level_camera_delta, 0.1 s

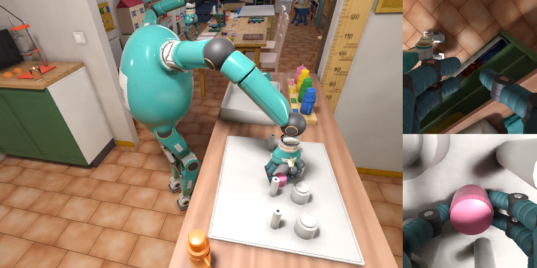R 248 620 525, 1 100 -1, -100 1 -1, 34, tips 0 -26 145, 12 26 146, -12 26 146. L -84 378 1564, -1 100 -1, 85 1 52, 19, tips 0 19 145, 12 -17 147, -12 -17 147. Base. Camera 1475, -4 61 79, 100 6 0

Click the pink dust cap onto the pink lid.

R500499500500500500482t500536481i500471488m500472489 L500500500500500500499t500500500i500500500m500501500
